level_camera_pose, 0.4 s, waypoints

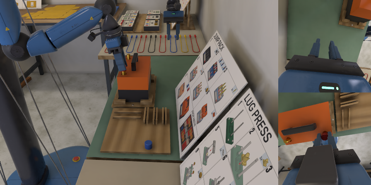R -81 412 905, 20 98 -2, -9 0 -100, 23. L 148 411 1214, -4 91 -40, -100 0 9, 32. Base. Camera 570, -2 51 86, 100 4 0
R480603476520598498491500400023 L537603553496591460400500509032 B500500500

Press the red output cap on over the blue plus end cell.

R480607476520598498491500400011
